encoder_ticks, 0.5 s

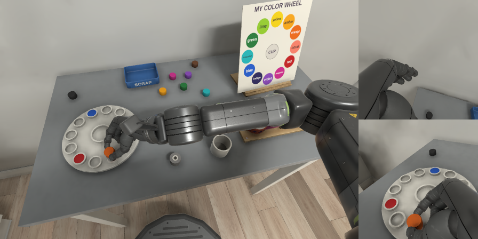R joints 84 23 -91 121 43 -42 98, 348 154 46, -35 61 -71, 87 50 0, 10, tips 15 29 124, 15 63 125, 6 45 63, -10 43 55, -22 42 51. L joints 42 77 14 121 77 -87 84, 456 375 298, 45 -55 -70, -77 -64 0, 96, tips 15 12 123, 21 -106 124, 4 -106 125, -13 -107 122, -28 -104 102. Torso joints 184. Base. Camera 151 -3 455, 57 -5 -82, -7 -100 1
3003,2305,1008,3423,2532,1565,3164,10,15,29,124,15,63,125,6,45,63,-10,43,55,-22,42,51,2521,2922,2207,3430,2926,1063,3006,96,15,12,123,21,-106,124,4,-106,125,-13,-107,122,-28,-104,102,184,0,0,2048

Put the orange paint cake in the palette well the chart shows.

2991,2307,1007,3431,2516,1560,3169,0,16,43,120,17,50,121,6,45,63,-10,44,55,-21,41,51,2521,2922,2207,3430,2925,1063,3006,96,15,12,123,21,-106,124,4,-106,125,-13,-107,122,-28,-104,102,184,0,0,2048
